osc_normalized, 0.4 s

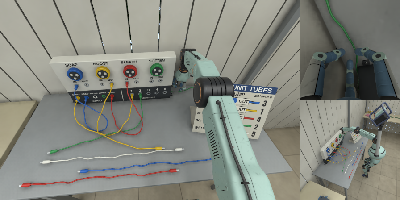R 705 -67 40, 10 -1 -100, -68 73 -7, 28, tips 0 -22 146, 19 11 146, -19 11 147. Base. Head -6 49. Camera 50 202 676, 66 -7 -75, -10 -99 0

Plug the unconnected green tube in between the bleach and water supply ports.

[-0.045, -0.005, -0.108, 0.018, 0.036, -0.167, 0.61, 0.000, 0.000, 0.000, 0.000, 0.000, 0.000, 0.000, 0.000, 0.000, 0.000, 0.000, 0.000, 0.000, 0.000]
